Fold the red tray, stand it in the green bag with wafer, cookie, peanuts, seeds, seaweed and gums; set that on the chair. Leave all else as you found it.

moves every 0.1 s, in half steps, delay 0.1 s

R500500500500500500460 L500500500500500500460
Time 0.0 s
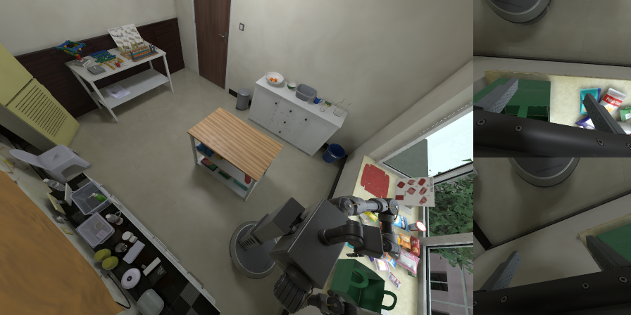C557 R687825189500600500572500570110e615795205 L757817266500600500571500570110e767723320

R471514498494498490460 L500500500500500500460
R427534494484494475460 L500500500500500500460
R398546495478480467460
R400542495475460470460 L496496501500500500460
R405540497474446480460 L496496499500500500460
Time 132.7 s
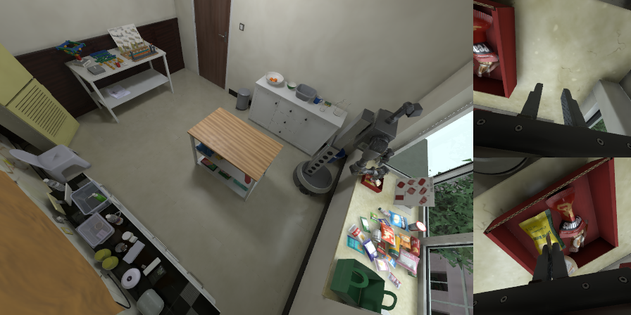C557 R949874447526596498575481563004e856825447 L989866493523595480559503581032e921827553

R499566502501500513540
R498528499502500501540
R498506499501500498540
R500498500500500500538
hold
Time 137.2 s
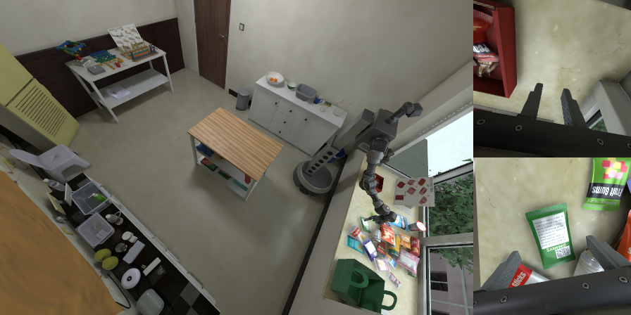C557 R880873328500600500599500484110e851809398 L989866493523595480559503581032e921827553

R500502500
hold
R498520499496500501500
R499558498487500503500
R497582497485500502500
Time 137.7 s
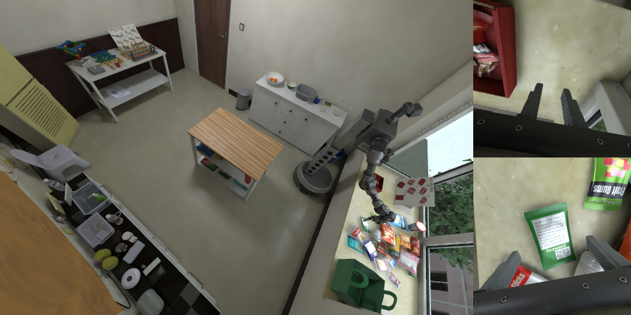C557 R880879328499600496599500484110e849810398 L989866493523595480559503581032e921827553

R497572497489500501500
R499548498
R500530500
R502518501
hold
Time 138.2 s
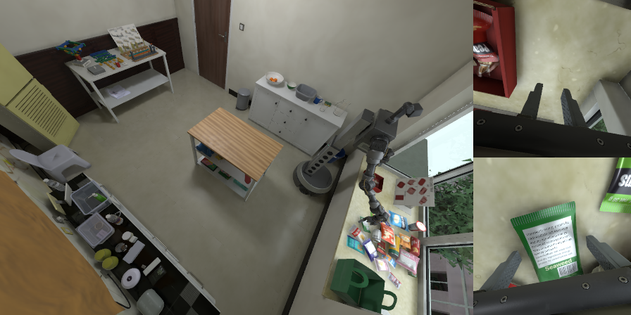C557 R880891327499600491599500484110e848808396 L989866493523595480559503581032e921827553

hold
R499500502500500500460
R499500502500500500460
R500500500500500500460
R500500500500500500460
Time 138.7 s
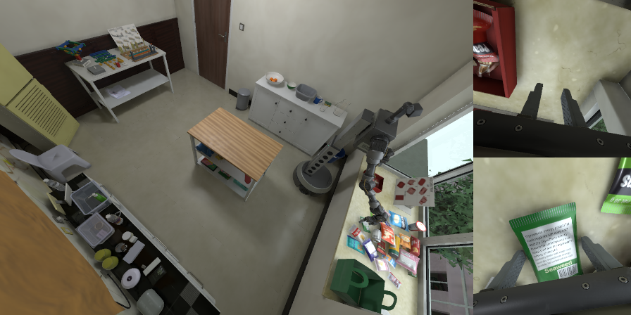C557 R880891327499600491599500484080e849808396 L989866493523595480559503581032e921827553

R500500500500500500460
R500500500500500500490
R500500500500500500490
R500498500500500500490
R500498500500500500490
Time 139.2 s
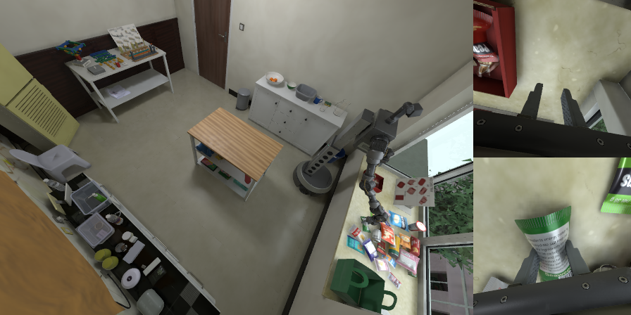C557 R880891327499600491599500484049e849808396 L989866493523595480559503581032e921827553

R500500500500500500490
R499500502500500500490
R500500500500500500490
R500500500500500500490
R500500500500500500490
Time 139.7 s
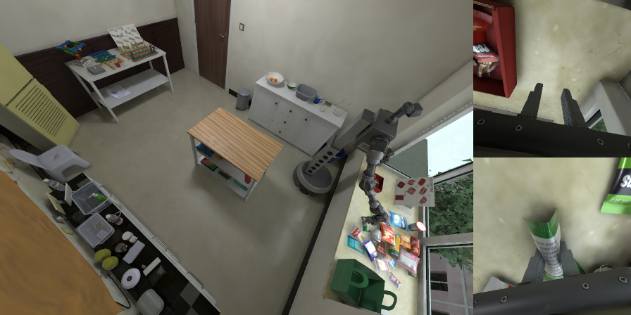C557 R880891327499600491599500484026e849808396 L989866493523595480559503581032e921827553

hold
R500500500500500500497
hold
hold
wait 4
R499498502
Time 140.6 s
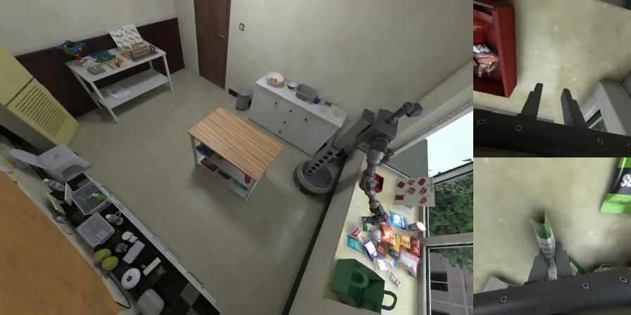C557 R880891327499600491599500484012e849808396 L989866493523595480559503581032e921827553

hold
R499498502
hold
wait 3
R500500500500500500497
hold
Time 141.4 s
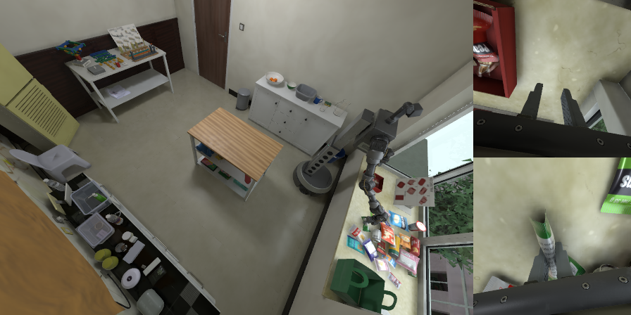C557 R880891327499600491599500484012e848809397 L989866493523595480559503581032e921827553

R500498500
hold
R500498500500500500497
hold
hold
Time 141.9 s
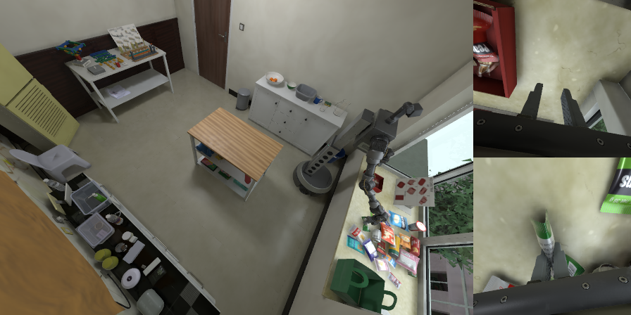C557 R880891327499600491599500484006e848809397 L989866493523595480559503581032e921827553

hold
hold
R500498500
R500494500
R500484500
R500472500
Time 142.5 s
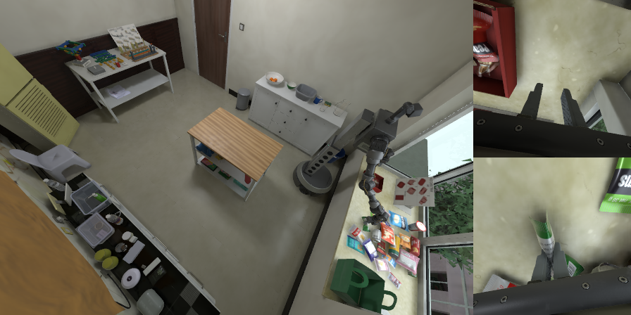C557 R880890327499600491599500484006e848809397 L989866493523595480559503581032e921827553

R499452502504500499500
R499434502511500499500
R499422502513500499500
R501424504513500499500
R501450504
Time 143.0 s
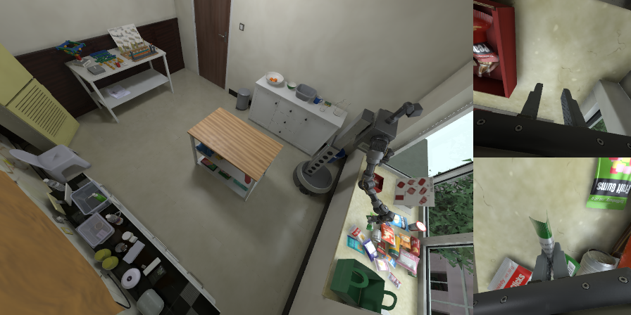C557 R880873328500600498599500484006e850810399 L989866493523595480559503581032e921827553

hold
R500498500
hold
hold
hold
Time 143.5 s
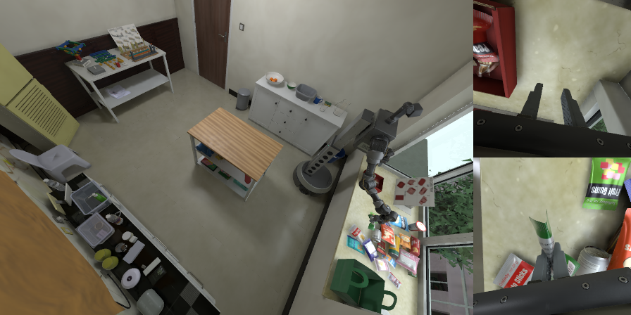C557 R880871328500600500599500484006e851809399 L989866493523595480559503581032e921827553

R526474532486490492500
R552452568471482486500
R570458600467478483500
R574476609471476484500
R580494615477474485500
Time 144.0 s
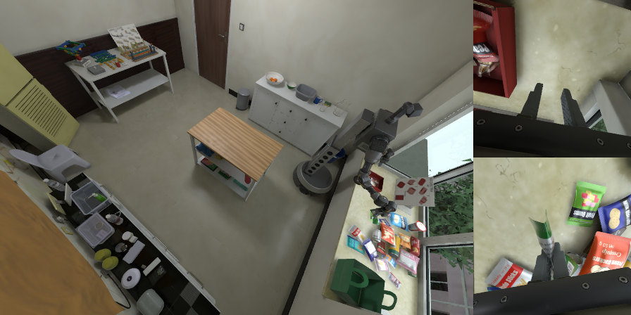C557 R892863345512597480599488499006e852821422 L989866494523595480559503581032e921827553

R580500615483474485500
R580500617491474487500e491518576
R581500622496472491500
R578500623500472494500
R578502623502474492500
